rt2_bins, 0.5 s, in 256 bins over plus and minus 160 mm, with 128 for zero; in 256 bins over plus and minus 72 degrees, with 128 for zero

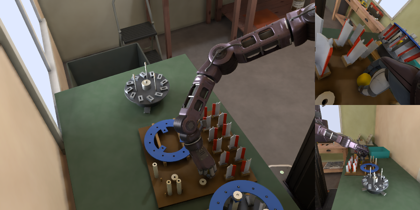R 504 -39 888, 0 0 -100, -27 96 0, 29, tips 13 18 105, 20 59 106, 5 59 105, -8 34 56, -18 33 50. Base. Camera 783 462 1853, -17 -66 -73, -94 34 -9

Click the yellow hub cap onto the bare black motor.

0 128 128 128 128 128 128 226 130 147 121 127 119 125 128 120 124 128 128 127 128 128 126 128 128 128
